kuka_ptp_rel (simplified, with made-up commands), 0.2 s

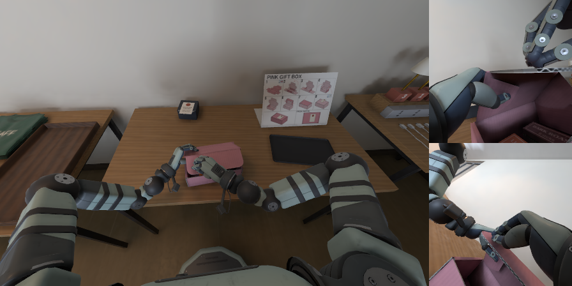R joints 79 41 52 132 -54 26 -131, 423 27 983, 53 63 -58, 38 43 82, 0, tips 12 35 104, 18 42 105, 3 41 104, -11 42 102. L joints 81 34 37 100 -71 12 -73, 517 24 946, 35 -87 -34, -67 2 -74, 4, tips 13 -31 103, 17 -48 105, 6 -48 104, -10 -49 101. Torso joints 724. Base. Camera 130 -9 1454, 64 -7 -76, -11 -99 0

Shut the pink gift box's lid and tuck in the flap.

R: PTP_REL {A1 -2.08, A2 -1.43, A3 -0.67, A4 -4.54, A5 -0.86, A6 -2.66, A7 1.21}
R: GRIP(0.3)
L: PTP_REL {A1 0.01, A2 0.01, A3 -0.01, A4 0.06, A5 -0.02, A6 0.01, A7 -0.06}
L: GRIP(0.0)
